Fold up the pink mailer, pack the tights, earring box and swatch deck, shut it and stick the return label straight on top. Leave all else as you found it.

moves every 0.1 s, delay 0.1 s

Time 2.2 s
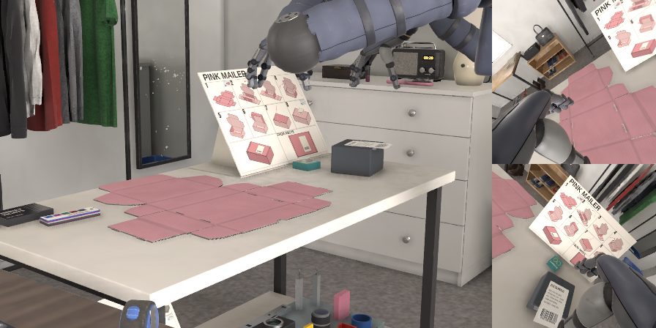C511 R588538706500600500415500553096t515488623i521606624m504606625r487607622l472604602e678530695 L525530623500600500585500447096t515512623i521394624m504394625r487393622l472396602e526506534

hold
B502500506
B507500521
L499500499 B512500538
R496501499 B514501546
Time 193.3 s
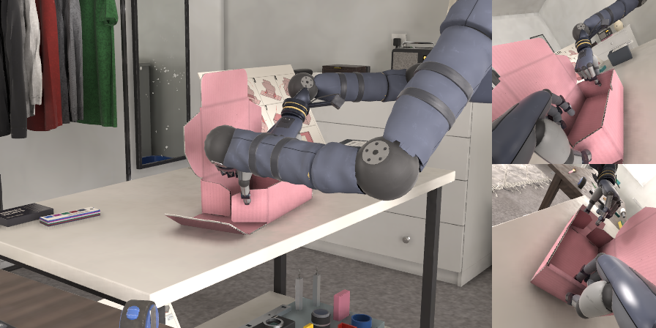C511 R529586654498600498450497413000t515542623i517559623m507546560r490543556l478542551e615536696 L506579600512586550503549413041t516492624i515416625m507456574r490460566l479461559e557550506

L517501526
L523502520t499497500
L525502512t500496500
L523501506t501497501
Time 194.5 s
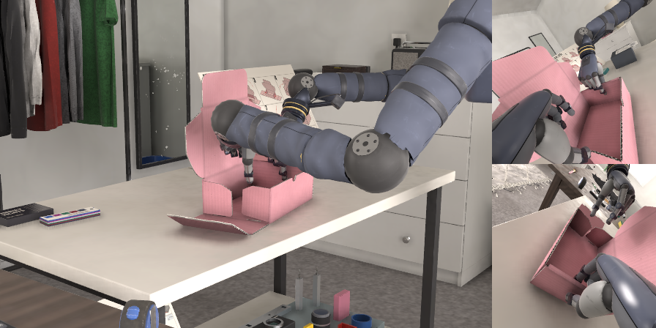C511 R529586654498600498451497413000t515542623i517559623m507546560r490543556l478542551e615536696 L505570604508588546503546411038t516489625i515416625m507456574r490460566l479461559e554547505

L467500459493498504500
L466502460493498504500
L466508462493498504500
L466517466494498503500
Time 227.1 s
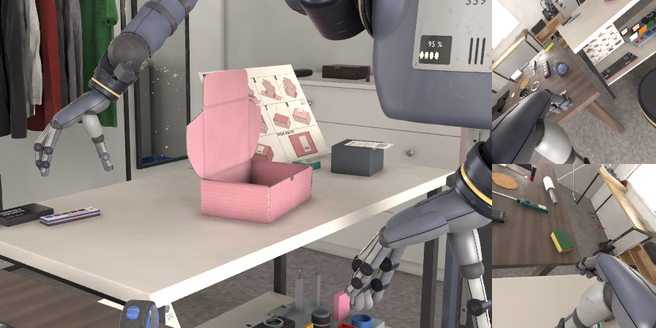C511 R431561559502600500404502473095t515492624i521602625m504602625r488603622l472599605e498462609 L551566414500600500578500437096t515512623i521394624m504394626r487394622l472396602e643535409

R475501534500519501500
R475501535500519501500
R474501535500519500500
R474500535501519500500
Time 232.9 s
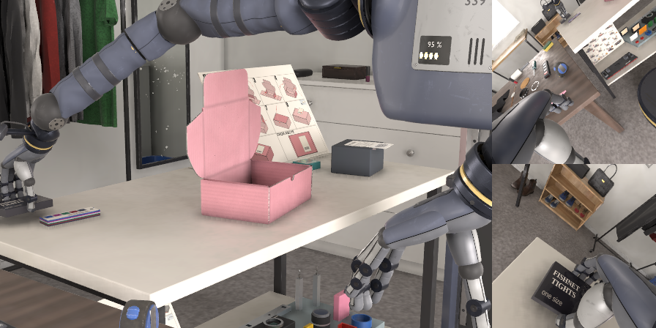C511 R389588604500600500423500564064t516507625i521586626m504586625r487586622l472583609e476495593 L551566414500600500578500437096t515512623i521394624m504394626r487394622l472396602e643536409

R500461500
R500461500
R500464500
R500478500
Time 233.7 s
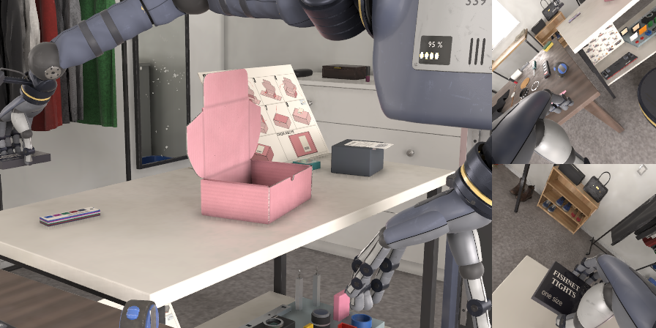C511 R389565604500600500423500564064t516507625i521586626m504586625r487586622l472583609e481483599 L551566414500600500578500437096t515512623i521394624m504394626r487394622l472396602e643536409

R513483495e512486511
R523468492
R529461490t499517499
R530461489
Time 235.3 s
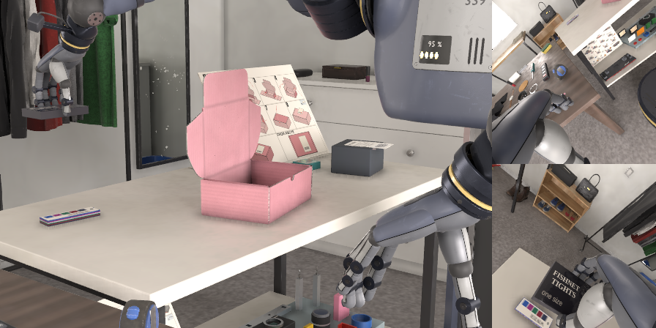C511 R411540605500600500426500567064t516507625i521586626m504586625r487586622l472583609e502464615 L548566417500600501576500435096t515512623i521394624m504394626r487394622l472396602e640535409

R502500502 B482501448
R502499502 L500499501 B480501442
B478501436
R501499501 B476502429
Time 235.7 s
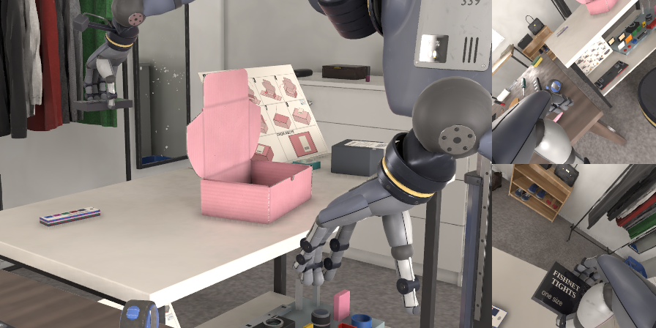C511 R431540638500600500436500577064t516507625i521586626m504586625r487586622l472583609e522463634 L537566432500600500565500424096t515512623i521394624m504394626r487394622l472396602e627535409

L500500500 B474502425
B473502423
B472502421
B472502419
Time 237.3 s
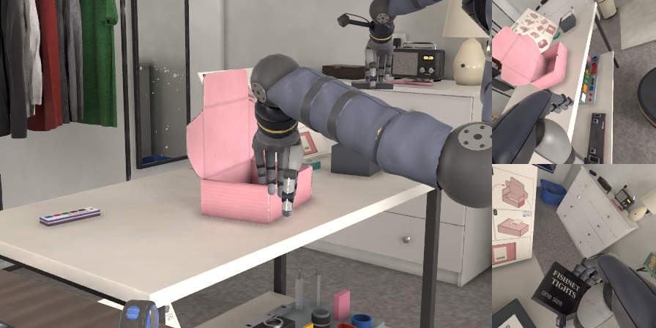C511 R594540742500600500510500600064t516507625i521586626m504586625r487586622l472583609e654463675 L523565521500600500492500400096t515512623i521394624m504394626r487394622l472396602e570535441

hold
L499501499
hold
hold
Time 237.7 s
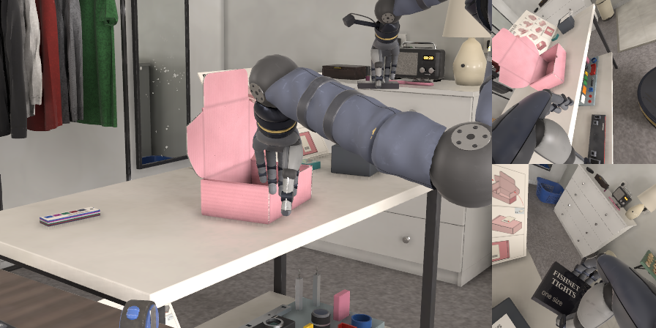C511 R596540742500600500511500599064t516507625i521586626m504586625r487586622l472583609e657464675 L523566522500600500491500400096t515512623i521394624m504394626r487394622l472396602e570535442

hold
hold
Rt498517499i499490500m501493499r500497500
hold
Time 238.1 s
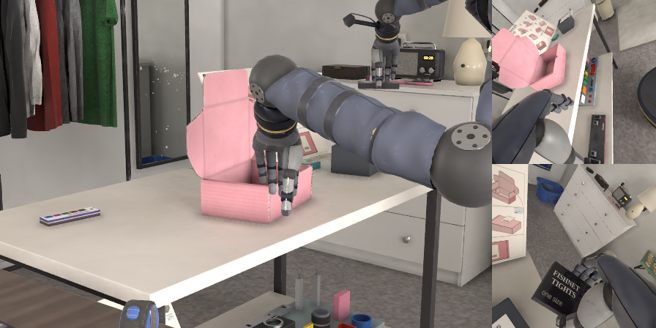C511 R596540743500600500511500599064t516507625i521586626m504586625r487586622l472583609e657464675 L523566522500600500491500400096t515512623i521394624m504394626r487394622l472396602e570535442

hold
R492502488500492500500 B500500500
R484504475500484500500
R481504470500481500500t500518499
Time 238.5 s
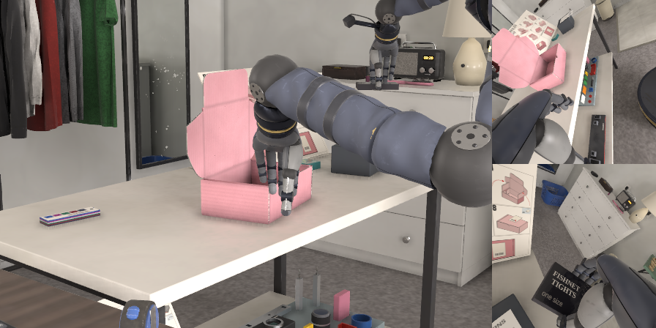C511 R595541741500600500507500600064t514506625i521586626m504586625r487586622l472583609e657463674 L523566522500600500491500400096t515512623i521394624m504394626r487394622l472396602e570535442

R481504470500481500500
R480505471500481500500
R480505471500482500500
R481505471500482500500
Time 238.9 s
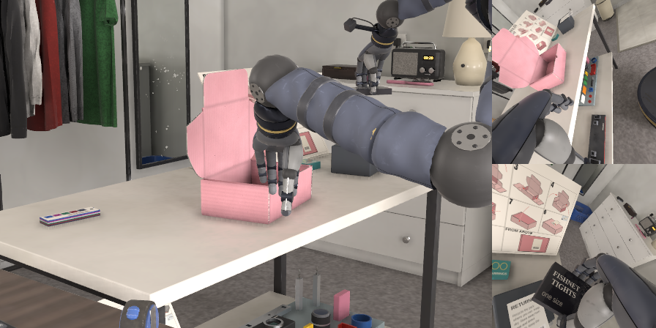C511 R586543726501600500475500597064t514506625i521586626m504586625r487586622l472583609e659461673 L523566522500600500491500400096t515512623i521394624m504394626r487394622l472396602e570535442

R481505471499481501500
R481504471499481501500
R481504470500481500500t501518499
R480505470500481500500
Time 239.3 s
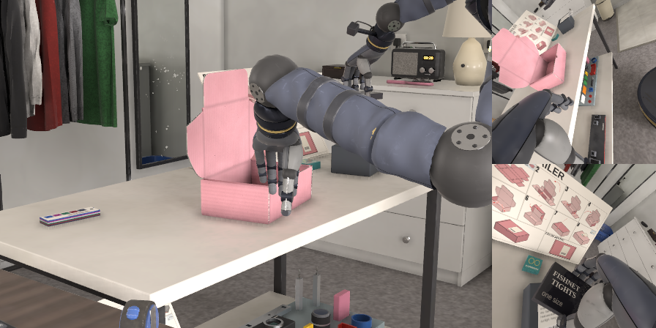C511 R577545714500600500449500586064t514506625i521586626m504586625r487586622l472583609e660461672 L523566522500600500491500400096t515512623i521394624m504394626r487394622l472396602e570535442

R480506471499482500500
R480505472499482500500
R480505471500481500500
R481505471500481500500
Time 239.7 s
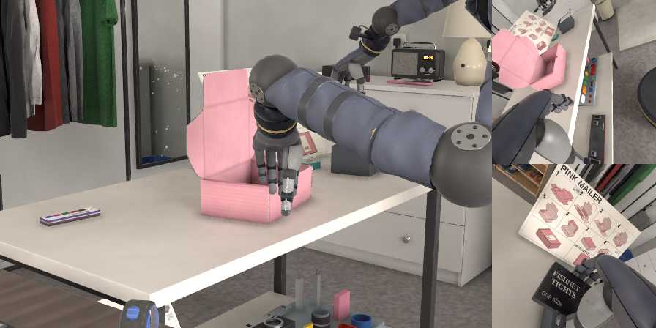C511 R569547701500600500427500568064t515506625i521586626m504586625r487586622l472583609e658462674 L523566522500600500491500400096t515512623i521394624m504394626r487394622l472396602e570535442

R481505471500481501500
R481505471500482501500
R481505470499482500500
R480505471499481500500
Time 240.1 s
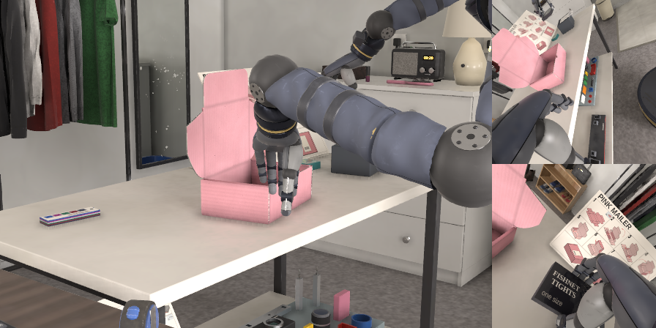C511 R560550688500600500411500545064t515506625i521586626m504586625r487586622l472583609e654464676 L523566522500600500491500400096t515512623i521394624m504394626r487394622l472396602e570535442

R481505471500481500500
R481504471500481500500
R481504471500481500500
R481505471500482500500
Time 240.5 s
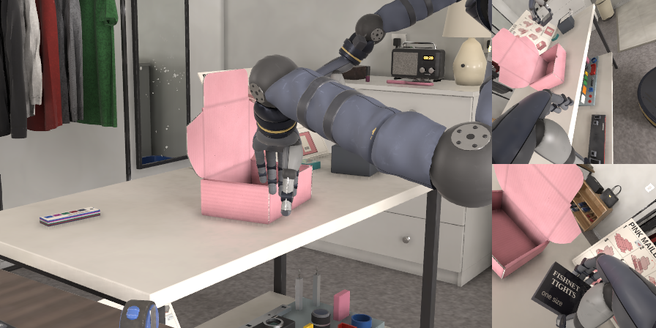C511 R552552676500600500402500518064t515506625i521586626m504586625r487586622l472583609e649468679 L523566522500600500491500400096t515512623i521394624m504394626r487394622l472396602e570535442

R481505471499482500500
R480505471499481500500
R480505471500481501500
R481505471500482501500
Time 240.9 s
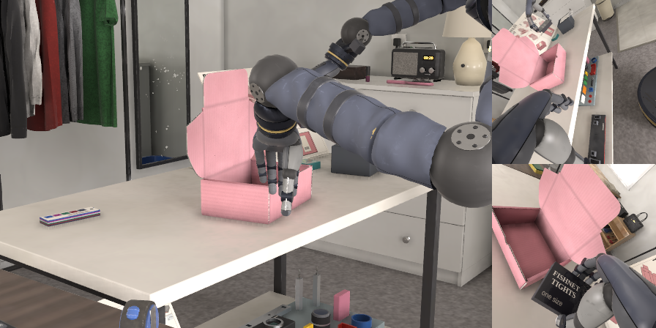C511 R543554663501600500401501489064t515506625i521586626m504586625r487586622l472583609e641476682 L523566522500600500491500400096t515512623i521394624m504394626r487394622l472396602e570535442

R481505471500482500500
R480505471500481500500
R480504471500481500500
R481504471500481500500
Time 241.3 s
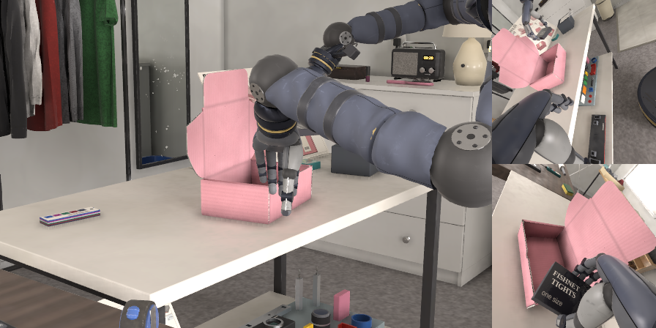C511 R535557650500600500407500462064t515506625i521586626m504586625r487586622l472583609e632489684 L523566522500600500491500400096t515512623i521394624m504394626r487394622l472396602e570535442

R481505471499482501500
R481505471499482501500e469526494
R480504471500481500500e467525492
R480504470500481500500e466524490
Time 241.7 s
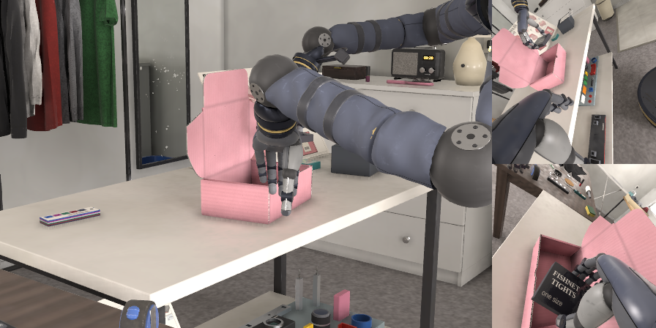C511 R527559637500600500422500438064t515506625i521586626m504586625r487586622l472583609e620502682 L523566522500600500491500400096t515512623i521394624m504394626r487394622l472396602e570535442

R481505470500482500500
R481505471500482500500
R481506472500482500500
R483514475500484501500
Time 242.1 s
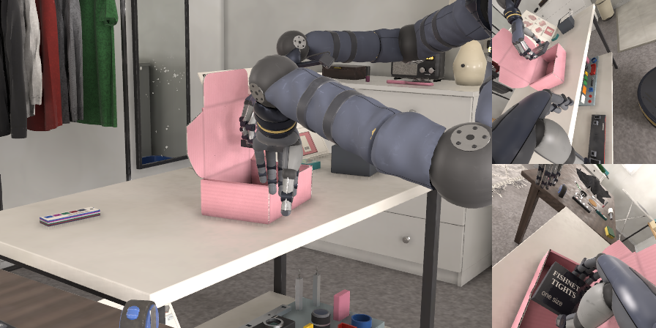C511 R518561625500600500442500418064t515506625i521586626m504586625r487586622l472583609e605512677 L523566522500600500491500400096t515512623i521394624m504394626r487394622l472396602e570536442

R486520479500487501500
R493515488500492500500
R498505496
hold
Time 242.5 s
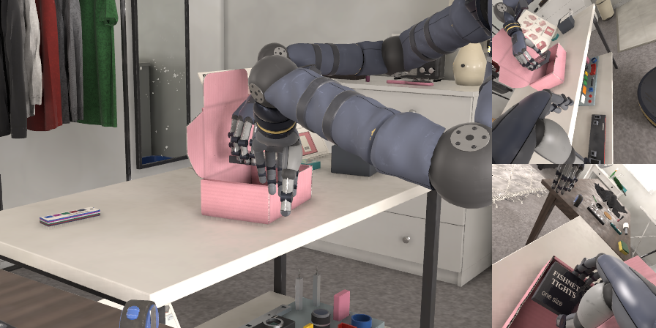C511 R513567617500600500456500410064t515506625i521586626m504586625r487586622l472583609e594518670 L523566522500600500491500400096t515512623i521394624m504394626r487394622l472396602e570536442

hold
hold
hold
R501499500
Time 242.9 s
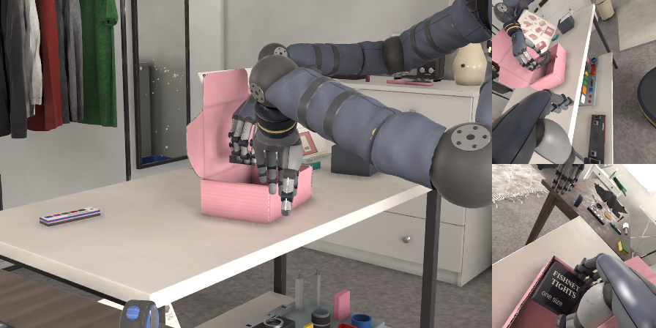C511 R513567617500600500456500410064t515506625i521586626m504586625r487586622l472583609e594518670 L523566522500600500491500400096t515512623i521394624m504394626r487394622l472396602e570536442

hold
hold
hold
R492511504
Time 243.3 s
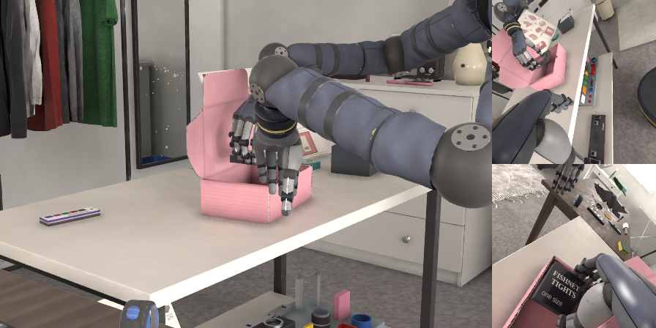C511 R514567617500600500456500410064t515506625i521586626m504586625r487586622l472583609e594518670 L523566522500600500491500400096t515512623i521394624m504394626r487394622l472396602e570536442

R486524507
R488533506
R494537503
R499538501t501518499i500491499m500494499
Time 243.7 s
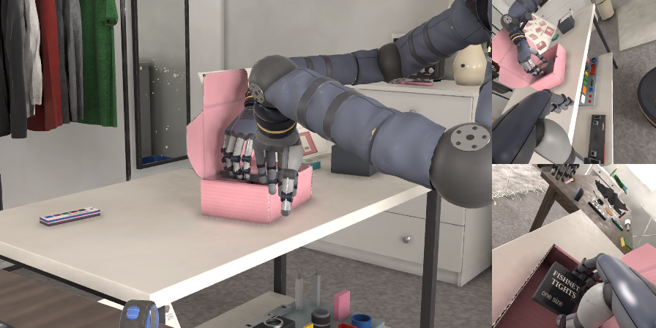C511 R509578620500600499456500410064t515506625i521586626m504586625r487586622l472583609e592522667 L523566522500600500491500400096t515512623i521394624m504394626r487394622l472396602e570536442

R500536500
R501528500
R500519500t501514500i500493500m500495500r500498500
R500509500t500505500i500498500m500499500r500499500
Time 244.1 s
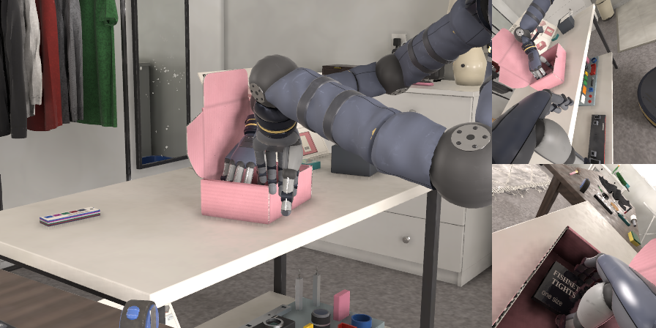C511 R509592620500600499456500410064t516506625i521586625m504586625r487586622l472583609e591528663 L523566522500600500491500400096t515512623i521394624m504394626r487394622l472396602e570536442

Rt500499500i500501500m500501500r500501500l500501500
Rt499498500i500502500m500502500r500503500l500503500
Rt499497500i500503500m500503500r500504500
Rt500496500i500504500m500504500r500505500
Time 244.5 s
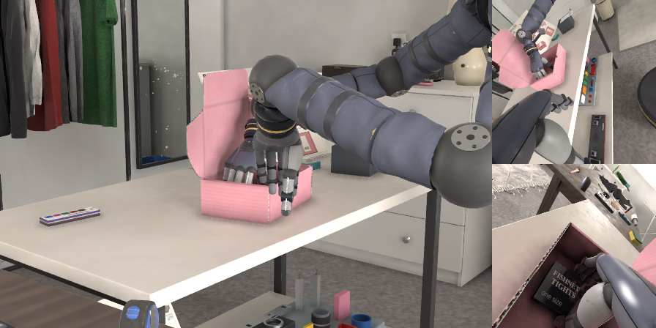C511 R509593620500600500456500410069t516504625i521588625m504588625r487588622l472585609e591529662 L523566522500600500491500400096t515512623i521394624m504394626r487394622l472396602e570536442

Rt500495500i500506500m500506500r500506500l501508498
Rt500497500
Rt499499500
hold
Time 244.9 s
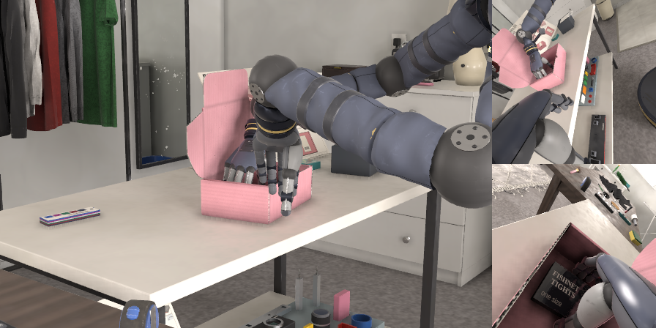C511 R509593620500600500456500410079t516499625i521593625m504593625r487594622l473592608e591529662 L523566522500600500491500400096t515512623i521394624m504394626r487394622l472396602e570536442

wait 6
R500486500
R500472500e500485509
R501459499
R504453498
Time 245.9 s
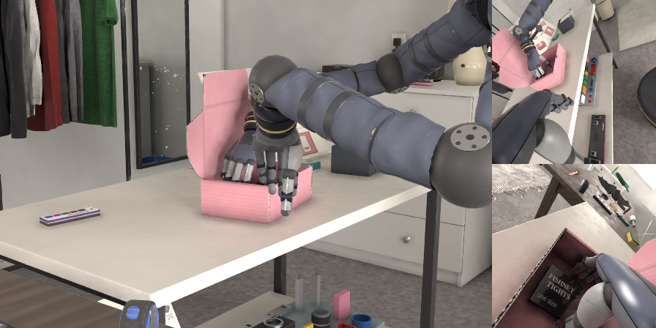C511 R509589620500600500456500410080t515499625i521594625m504594625r487594622l473593607e591526664 L523566522500600500491500400096t515512623i521394624m504394626r487394622l472396602e570536442

R509450495
R515453496500501500500t500499500i500501500m500501500r500501500l500501500
R521470510500508499500
R523488527500515499500l499502499
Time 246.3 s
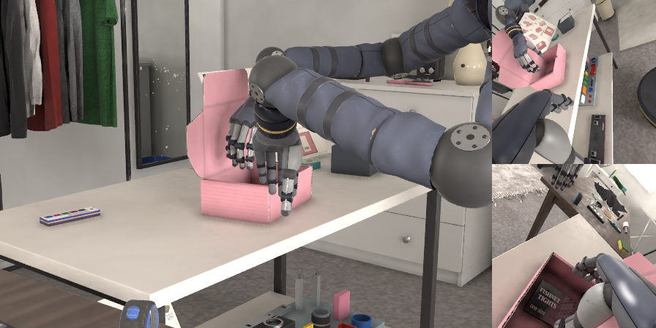C511 R513567618499600500455500410080t515499625i521594625m504594625r487594622l473594607e594518670 L523566522500600500491500400096t515512623i521394624m504394626r487394622l472396602e570536442

R525497535500518500500
R525497537500518500500
R525497536499518500500
R524497535499518500500
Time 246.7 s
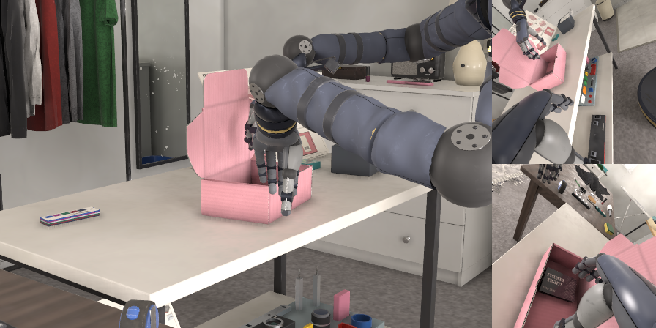C511 R523563632500600500435500424081t515498625i521595625m504595625r487595622l473593608e611510679 L523566522500600500491500400096t515512623i521394624m504394626r487394622l472396602e570536442

R525497535500518499500
R525497535500518499500
R524498535500519500500
R522498535500519500500
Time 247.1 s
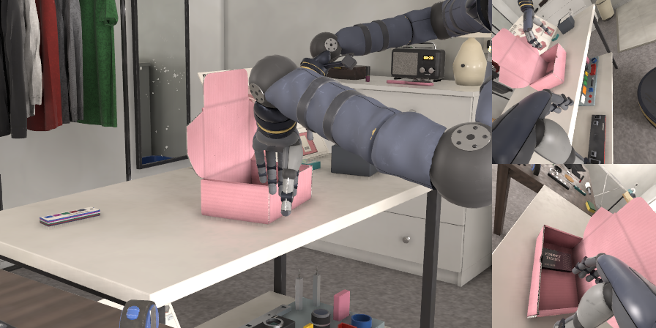C511 R534562647500600500417500445081t515498625i521595625m504595625r487595622l473593608e627496683 L523566522500600500491500400096t515512623i521394624m504394626r487394622l472396602e570536442

R520498536500518500500
R519498536500518500500i500501500m500501500r501501500l499504498
R517498537500518499500
R514499537500518499500r500501500e513482496
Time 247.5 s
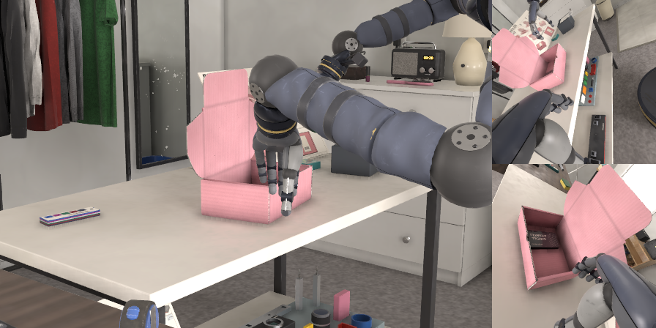C511 R542561661500600500406499467081t515498625i521595625m504595625r487595622l473593608e637481683 L523566522500600500491500400096t515512623i521394624m504394626r487394622l472396602e570536442

R511499537501518500500e511488497
R509500536501518500500e508489497
R507500537500518500500e504491498
R505501537500518500500e502496499
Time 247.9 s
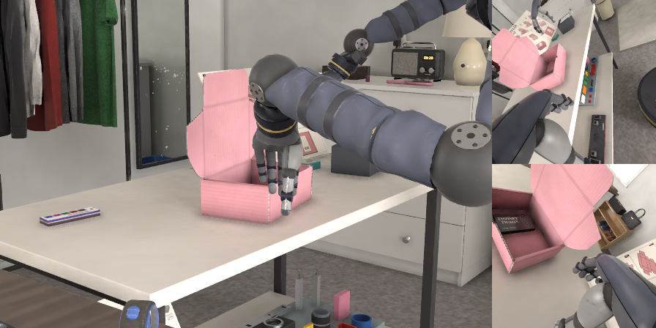C511 R548561679500600500400500497082t515498625i521596625m504595625r487596622l473593608e642474681 L523566522500600500491500400096t515512623i521394624m504394626r487394622l472396602e570535442

R502500538501519500500
R501502538501519500500
R499501538500518500500
R498501537500518500500
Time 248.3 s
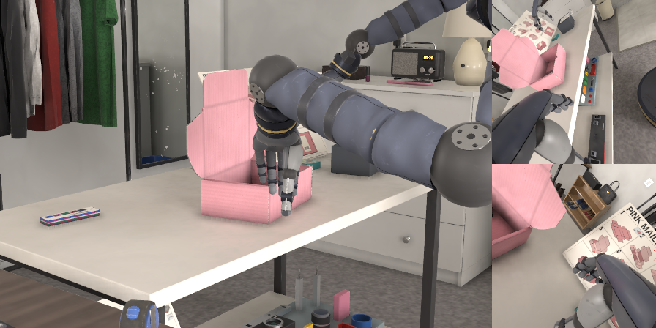C511 R549561695500600500403500525082t515498625i521596625m504595625r487596622l473593608e642473681 L523566522500600500491500400096t515512623i521394624m504394626r487394622l472396602e570535442

R498501538501518500500
R499502538501518500500
R499502538500518500500
R498503537500518500500
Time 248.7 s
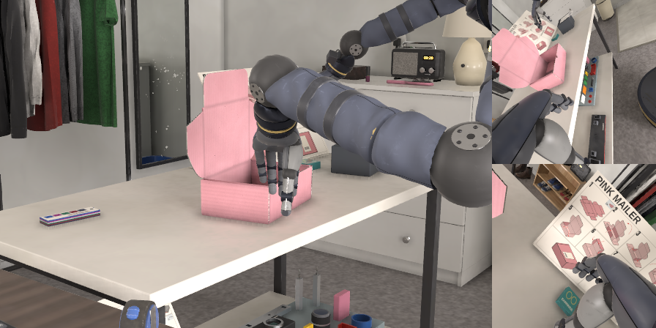C511 R548562710500600500412500547082t515498625i521596625m504595625r487596622l473593608e639478682 L523566522500600500491500400096t515512623i521394624m504394626r487394622l472396602e570535442

R498512535501517500500
R499525531501515499500
R499539519501509500500
R499545507501504500500
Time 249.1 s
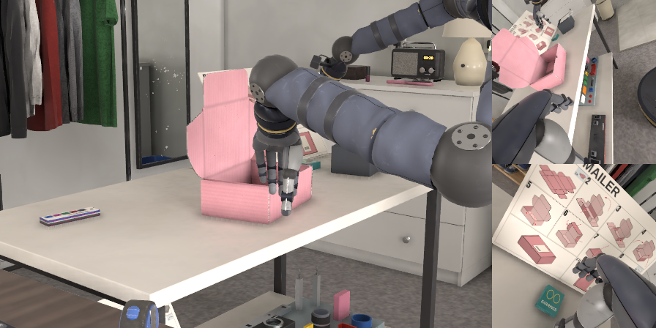C511 R548567727500600499429500571082t515498625i521596625m504595625r487596622l473593608e634486683 L523566522500600500491500400096t515512623i521394624m504394626r487394622l472396602e570535442

R500531500
hold
hold
R500499499
